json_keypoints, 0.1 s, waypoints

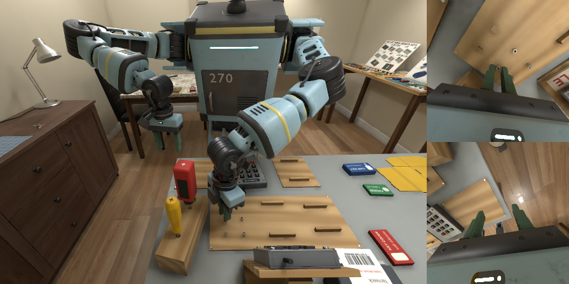R 368 -200 134, 0 1 -100, -7 -100 -1, 60. L 538 19 33, 1 0 -100, 77 64 1, 15. Base. Camera 901 62 510, -83 -16 -53, -17 98 -3
{"right": {"points": [368.0, -201.8, 254.4, 371.0, -160.7, 134.8, 365.5, -240.2, 133.9]}, "left": {"points": [537.3, 18.4, 153.3, 551.7, 29.8, 33.4, 525.0, 7.6, 33.1]}, "base": [0.0, 0.0, 0.000]}

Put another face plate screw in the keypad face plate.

{"right": {"points": [368.1, -201.0, 254.2, 371.2, -160.2, 134.5, 365.2, -239.6, 133.8]}, "left": {"points": [538.2, 18.7, 145.3, 552.7, 30.1, 25.4, 526.0, 7.9, 25.1]}, "base": [-0.5, 0.0, 0.000]}
